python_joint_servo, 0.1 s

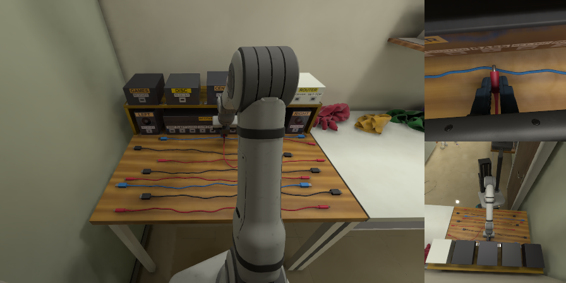R joints 17 22 108 -3 28 5, 606 -177 826, 34 -13 -93, -34 -94 1, 11. Torso joints 319. Base. Head -21 41. Camera 3 119 1359, 70 -27 -66, -36 -93 0
arm.servo_j([0.304, 0.384, 1.893, -0.052, 0.488, 0.085])
arm.gripper.move(0.011)
torso.move(0.319)
base.move(0.000, 0.000, 0.000)
head.move(-0.370, 0.715)

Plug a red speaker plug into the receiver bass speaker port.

arm.servo_j([0.305, 0.402, 1.882, -0.051, 0.480, 0.087])
arm.gripper.move(0.000)
